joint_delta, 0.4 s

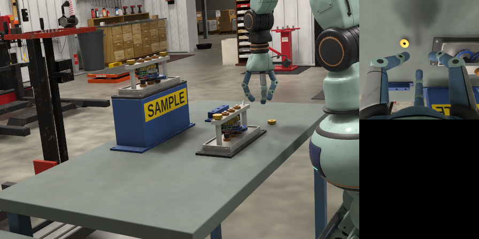R joints 49 7 139 13 30 -96, 193 -229 101, 1 1 -100, 80 60 1, 46, tips 0 -31 146, 27 15 147, -26 16 146. Torso joints 272. Base. Camera 262 1411 438, 12 -96 -23, -99 -11 -8

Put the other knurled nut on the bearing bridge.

R572581496535430220501t500499500i500500500m500500500 B500500500
